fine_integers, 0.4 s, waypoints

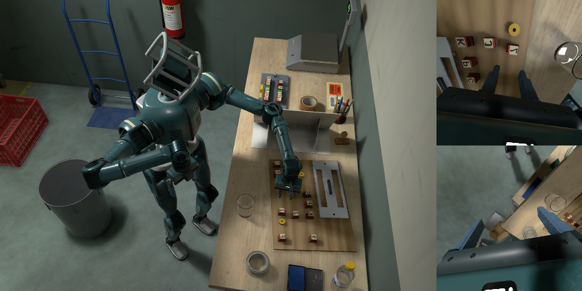R 360 -210 346, 0 0 -100, 0 100 0, 110. L 594 159 120, 0 0 -100, -84 -54 1, 39. Base. Camera 1075 -670 1560, -48 43 -76, 69 72 -3
35988,-20992,34612,-3,31412,-7,11000,59364,15857,12000,27553,-14992,-35,3879,0,0,0

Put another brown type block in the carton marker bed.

35977,-20993,34610,-2,31413,3,11000,60442,13307,9900,28341,-13541,77,3879,9,-9,-1
